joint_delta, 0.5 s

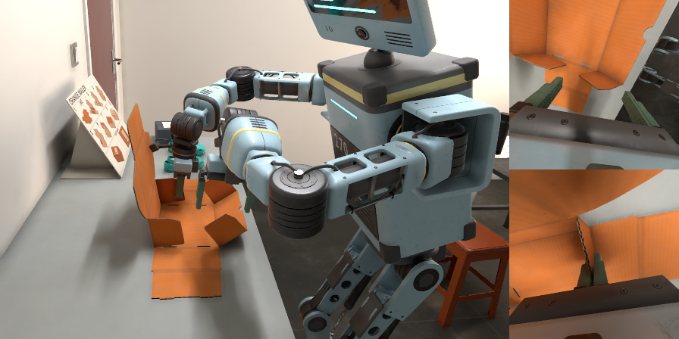R joints 105 32 -103 90 83 -73 60, 534 -169 42, 9 0 -100, 0 -100 0, 2. L joints 97 24 -81 111 75 -98 -4, 429 62 125, 12 1 -99, -99 -4 -12, 110. Torso joints 471. Base. Camera 545 923 594, -19 -90 -39, -98 17 8

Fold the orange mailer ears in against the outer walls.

R492492498483509500484498 L499501499496498505482500 B500500500
